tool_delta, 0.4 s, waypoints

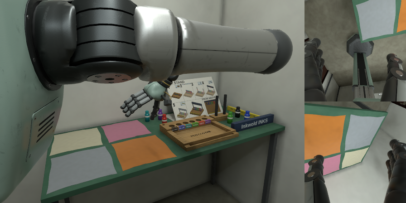R -55 243 726, -60 80 6, -65 -44 -62, 126, tips 0 -75 145, 23 74 147, 0 74 147, -23 74 147. L -484 57 696, 0 100 0, 99 0 12, 126, tips 0 76 145, 23 -74 147, 0 -74 147, -23 -74 147. Base. Camera 490, -1 26 97, 100 3 0

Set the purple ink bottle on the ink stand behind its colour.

R529492505515517518500t500500500i500500500m500500500r500500500 L500500500500500500500
